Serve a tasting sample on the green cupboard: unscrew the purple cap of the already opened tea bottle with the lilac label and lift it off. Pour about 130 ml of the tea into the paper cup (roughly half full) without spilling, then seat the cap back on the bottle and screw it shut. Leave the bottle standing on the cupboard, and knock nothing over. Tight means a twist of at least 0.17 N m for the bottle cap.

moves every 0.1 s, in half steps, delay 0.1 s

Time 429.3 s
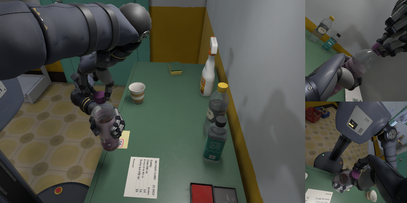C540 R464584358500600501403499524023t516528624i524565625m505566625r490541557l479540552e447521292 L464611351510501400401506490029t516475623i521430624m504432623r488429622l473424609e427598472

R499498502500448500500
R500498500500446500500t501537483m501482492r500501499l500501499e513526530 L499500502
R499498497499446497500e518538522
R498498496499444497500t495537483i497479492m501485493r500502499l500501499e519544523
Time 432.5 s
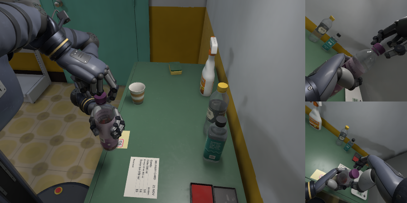C540 R463583358499600501599501483043t514518624i524577625m505577625r490541559l478540554e444519282 L464611350510501400401505490030t516476623i521430624m504432623r488429622l473426609e426598472

R500500504500594500500i500499500r500500504l500500503e495480585
R498500503499596502500t501500500l500500502
R500498500499598502500r500500502
R501500498500598500500r500500502e499504562
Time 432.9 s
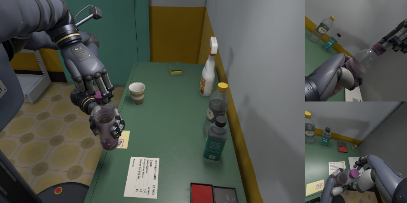C540 R463583359499600501556501417043t515518624i524576625m506576625r490541564l478539558e444517302 L464611351510500400401505490030t516476623i521430624m504432623r488429622l473426609e427598472

R501502498500596500500l501500501e507518548
R501500498499596502500r500499501 Lt500482496l501505500
R500500500499596502500
R500500500498596499500l500500501
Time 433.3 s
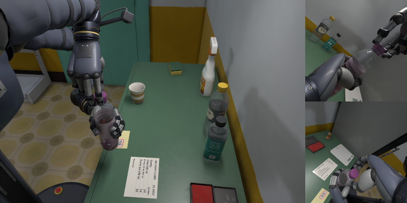C540 R464583358499600501495501400043t515518624i524576625m506576625r490540566l479539559e445520309 L464611351510500400401505490030t516476623i521430624m504432623r488429622l473426609e427598472

R501500498500596500500
R499500497500596500500e516528484
R499500497500596500500e527548465
R501500498500596500500e529556450
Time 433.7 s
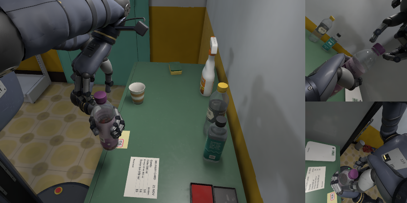C540 R464583359500600501423500436043t515518624i524576625m506576625r490540566l479539560e449528307 L464611351510500400401505490030t516475623i521430624m504432623r488429622l473426609e426598472

R502500497502598501500e514524443
R499500497500598500500t500503500i500497500m501497500
R497498498500596500500t500509499i499496500m500496499r500500499l500500499
R497498498500590500500t500502500i500498500m500498500r500501500l501500500e490484428
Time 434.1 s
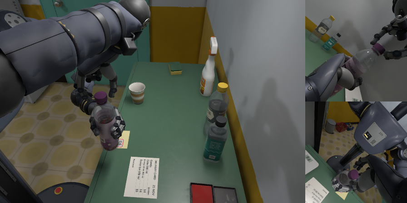C540 R464583358500600500400500504038t515521624i524573625m506574625r490540566l478539560e451530294 L464611351510500400401505490030t516475623i521430624m504432623r488429622l473426609e427598472

R499498497502558501500t500508500i500491500m500491500r500501500
Rt500497501i500489501m500490501r500500501
R499500502500504500500i500489500m500489500
Rt501508498i499499499m500499499r500500499l500500499
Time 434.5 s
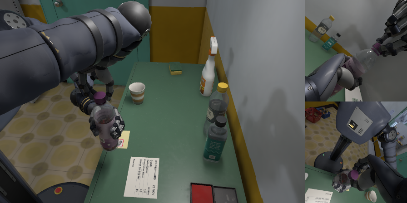C540 R464583358499600501405499530029t515521625i524564626m506564625r490540566l479539560e449529287 L464611351510501400401505490030t516475623i521429624m504432623r488429622l473426609e426598472

Rt503528492i499495497m500496497r500500497l500500498
R499500497500494500500t505541484i498488495m499490494l500500497
R499500497500458500500t505538484i498483494m499485493r500500497
R497500501501420498500t504537484i497478492m499482492r500500497l501500497
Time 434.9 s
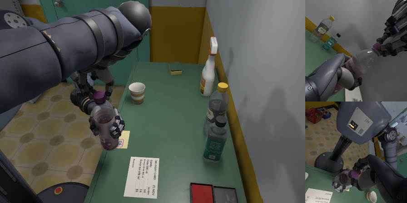C540 R464583358500600501402499518024t515528623i524567625m505566624r490540563l479539557e450530290 L464611350510501400401506490030t515475623i521430624m504432623r488429622l473426609e426598472

R497500505501404498500m500482492r500500497e513526570
R498500503498402499500r500500497l500500498
R499498502498400499500r500500497l500500498e487478564
R498498499499400497500e470440561
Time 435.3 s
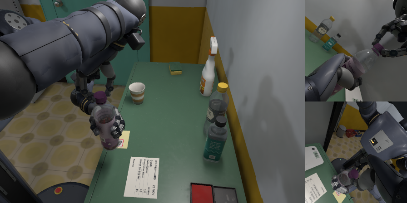C540 R464583359500600501415500448023t515527624i525566625m506565624r490540560l479540554e451531305 L464611351510501401401505490030t516475623i521430624m504432623r488429622l473426609e426598472

R497498498499400497500r500501497l500501498e467438546
R496498500498402499500t504534486i496480493m500485493l500501498
R497498501500402500500t503527491i497484495m500489496e487476506
R500500500500402500500t503526491r499501499l500501499
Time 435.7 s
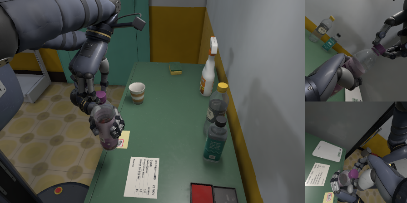C540 R464583359500600501473501404023t515527624i524567625m506565625r491541557l479541552e446521310 L464611351510500400401505490030t516475623i521430624m504432623r488429622l473426609e426598472

R499498497500402500500
R498498499500402500500t503528490m500487495r499502499l500501499
R498498499500402500500e494482458
R498498499501402498500t502527491m500488495
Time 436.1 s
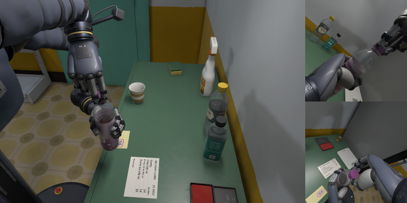C540 R464583358499600501546501411024t515527624i524567625m506565625r490543556l478542551e445518303 L464611351510500400401505490030t516475623i521430624m504432623r488429622l473426609e426598472

R498500499501402498500t502528490i497483494m500487494e487478438
R498500499500402500500t502526491i497484495m500488495
R498498499500402500500t503528490i497483494m500487494
R498498499501410498500t502526491i498484495m499488495e505530413
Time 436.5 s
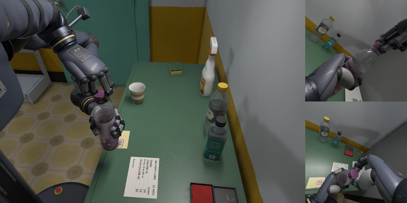C540 R463583358499600501591501458024t515527624i524567625m506565625r490543556l478542551e443515292 L464611351510500400401505490030t516475623i521430624m504432623r488429622l473426609e426598472

R498500499501444498500
R498500499500480500500
hold
Rt503528490i497483494m500487494
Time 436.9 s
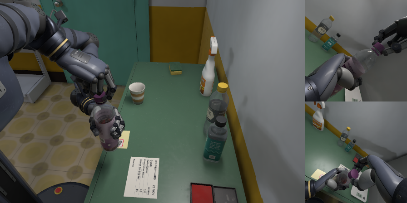C540 R463583358500600501600500491024t514527624i524567625m505565625r490543556l478542551e444520280 L464611351510500400401506490030t516475623i521430624m504432623r488429622l473426609e426598472

Rt502523493i498486496m500489496
Rt501508498i499495499m500496499
Rt500499500i500501500m500501500
R500500500500502500500t500498500i500502500m500502500
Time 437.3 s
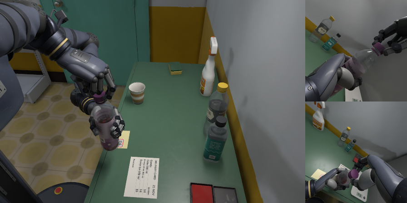C540 R463583358500600501600500491025t514527624i524568626m505566625r490543556l478542551e444520280 L464611351510500400401506490030t516475623i521430624m504432623r488429622l473426609e426598472

Rt500497500i500503500m500503500
Rt500496500i500504500m500503500
R498500499500502500500t500492500i500507499m500508499r500498504l500498504
Rt501494500i500505499m501508499r500499504l500499503
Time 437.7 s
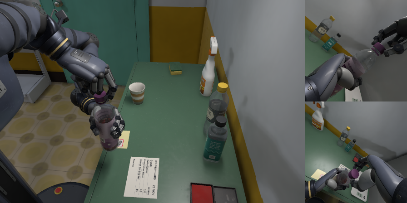C540 R463583358500600501599501490036t514521624i524573625m505572625r490542557l478541552e444520281 L464611351510500400401505490030t516475623i521430624m504432623r488429622l473426609e426598472

R498498499500508500500i500502500m501505500r500498507l501498506
R500498500500542500500m501501500l501500503
R501500503500578500500r500500504l500500503
R500500504497594501500m500499500r500500502l500500502e496478588
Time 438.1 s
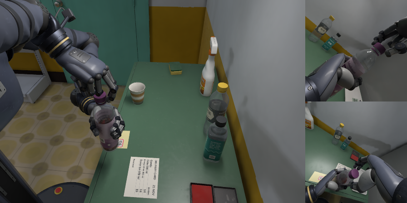C540 R463583358500600501592501460043t515518624i524576625m506577625r490540564l478540557e444518289 L464611350510501400401505490030t516475623i521430624m504432623r488429622l473426609e426598472

R501500503497596501500r500500502
R500500500500598500500e496496571 Li500507500l501504500
R499500497500598500500r500500501l501500501
R501498498500596500500e508520546
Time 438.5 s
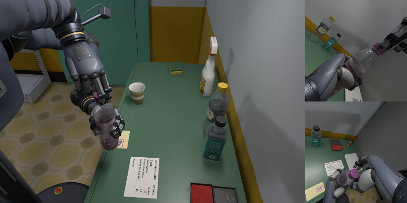C540 R463583358500600501540501408043t515518624i524575625m506576625r490540565l478540559e443516305 L464611351510500400401505490030t516475623i521428625m504432623r488429622l473426609e427598472

R500500500500596500500 Lt500483496i500510498
R500502500499596502500
R501500498499596502500
R501500498500596500500 Li500507500
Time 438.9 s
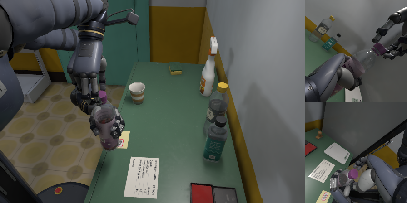C540 R464583358499600501468500405043t515518624i524575625m506576625r490540566l479540559e446522311 L464611351510500400401505490029t516475623i521430624m504432623r488429622l473426609e427598472

R499500497500596500500e517528487
R498500499500596500500e527548465
R501500498500596500500e527552449 Li500510499
R502500497500598500500
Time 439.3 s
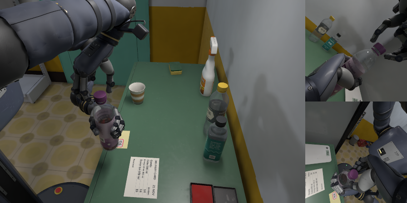C540 R464583358500600501413500451043t515518624i524575625m506576625r490540566l479540559e451530304 L464611351510500400401505490030t516475623i521428625m504432623r488429622l473426609e426598472

R499500497500598500500t500503501i500497500m500497501e501496438
R497498498500596500500t500508499i499495499m500496499
R497498498500590500500t500502500i500497500m500497500
R498498499502556501500t500508500i500490500m500491500
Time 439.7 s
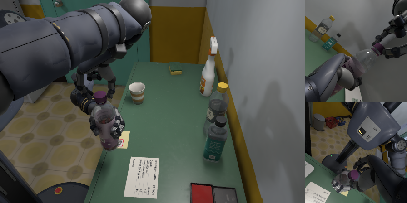C540 R464583358500600500402500521034t515522624i523571625m506573625r490540566l479540559e450529290 L464611351510500400401505490030t515475623i521428625m504432623r488429622l473426609e426598472

R500500500502520501500t500509501i500489501m500489501
R500500500500504500500t500507501i500489500m500489500
Rt501511497i499497498m500498498r500500499
Rt503527490i498491495m499493494r500500497l500500498
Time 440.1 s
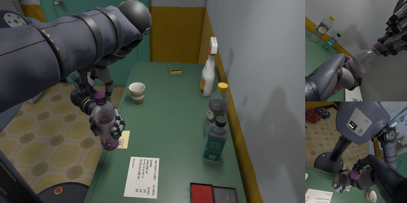C540 R464583358499600501405499530026t515524625i524565626m506565626r490540566l479540559e449528287 L464611351510500400401505490030t515475623i521428625m504432623r488429622l473426609e426598472

R498500499501494498500t504534486i497487494m499489493
R498500499501460498500t503524491i498488496m500490496r500500497l501500497
R499500502500422500500t503526491i498483495m500486495r500500497
R500500504498404499500t502528490i498482495m500485495l501501498e512526571
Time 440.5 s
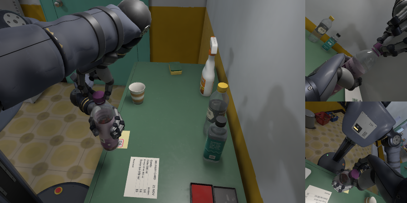C540 R464583358500600501400500501024t516527624i524567625m506566624r490540562l479540556e451530294 L464611350510501400401506490030t515475623i521429625m504432623r488429622l473425609e427598472

R500498504498400499500t502532487i497480494m500484494r500500497l500500498
R497498501501400498500t503536485i497479493m499483493l500500498e488476562
R497498498501400498500t503538483i497478492m499482492r500501497l500500498e471440559
R497496498499402497500l500501498e467440546 Lt502483497i500509498l500504500
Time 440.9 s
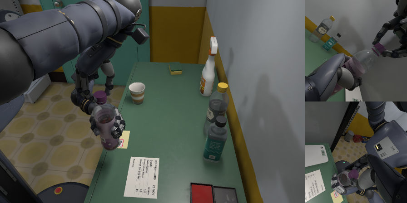C540 R464583358500600502426501432023t516527624i524566625m505565625r490540559l479540553e449526307 L464611351510500400401505490030t515475623i521429625m504432623r488429622l473425609e426598472

R497498501498402499500r500501498l500501498
R499498502498402499500e485474505
R500500500500402500500r500501499l500501499
R499498497500402500500t502535485i497480493m500484493r500501499l500501499
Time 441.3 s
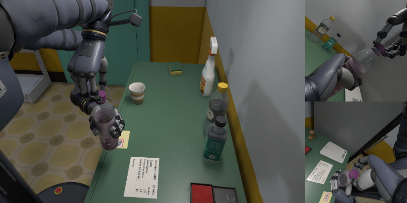C540 R464583358500600501492501400023t516527624i524566625m505565625r490541557l478541551e445520310 L464611351510500400401505490030t516476623i521430624m504432623r488429622l473426609e426598472

R497498498500402500500t501529489i497483494m501487495
R497498498500402500500t502532487i496481493m500486494r499501499e493482455
R498498499501402498500t503536484i496479492m500483492 Lt501482496i500507499
R498498499501402498500t503537483m499482492e490482437
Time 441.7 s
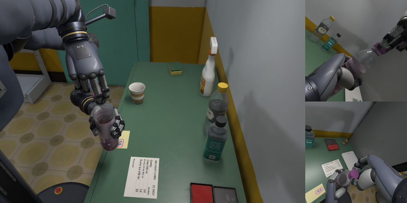C540 R464582358500600501562501422023t515527624i524566625m506565625r490543556l478542551e444517300 L464611351510500400401505490030t516476623i521430624m504432623r488429622l473426609e426598472

R498500499500402500500i497478492
R498500499500402500500
R498498499500410500500
R499496497500444500500
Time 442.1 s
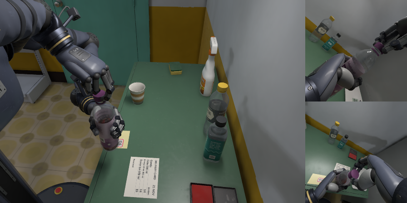C540 R463582358500600501598500483023t514528624i524566625m505566625r489543556l478542551e443518283 L464611351510500400401506490030t516476623i521430624m504432623r488429622l473425609e426598472

R498494499500480500500
R499494502t504534486i497480493m500483493
R498492503t503526491i497484495m501487495r500501499
hold
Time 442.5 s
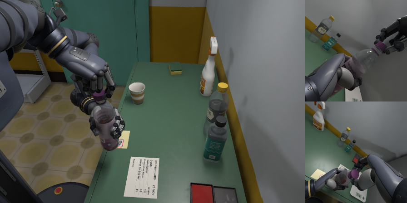C540 R463581358500600500600500492023t514528624i524566625m505566625r489543556l478542551e443518280 L464611351510500400401505490030t516475623i521429624m504432623r488429622l473425609e426598472

hold
hold
hold
hold
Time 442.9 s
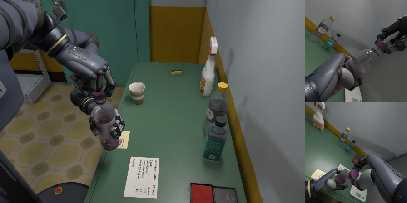C540 R463581358500600501600500491024t514527624i523566626m506566625r490543555l478542551e442518280 L464611351510500400401506490030t516475623i521429624m504432623r488429622l473425609e426598472

hold
hold
hold
hold
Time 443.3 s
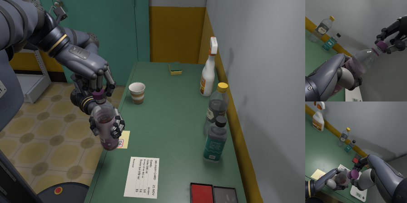C540 R463581358500600500600500491024t514527624i523566626m506566625r490543555l478542551e443518280 L464611351510500400401506490030t516475623i521429624m504432623r488429622l473425609e426598472

R499494502
R499488502
R498482499
R499480497 L501498503
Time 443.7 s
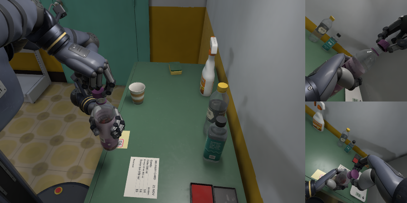C540 R463579358500600500600500491024t514527624i523566625m506566625r490543555l478542551e442517280 L464611351510500400401505490030t516475623i521429624m504432623r488429622l473425609e426598472

R500482500 L505500515506500497500
R500484500 L512502532511500493500
L519502555516500488500
L525502569520500486500
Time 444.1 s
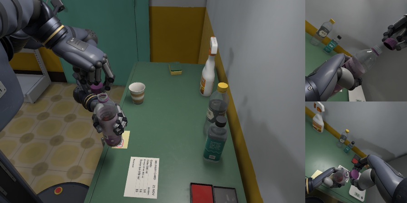C540 R463575358500600501600500491024t514527624i523566625m506566625r490543555l478542551e441516280 L467612357510507401401511491030t516475623i521429624m504432623r488429622l473425609e423592477

L530500581522500482500
L534496590524498482500
L536494594524498482500
L537492592524500482500
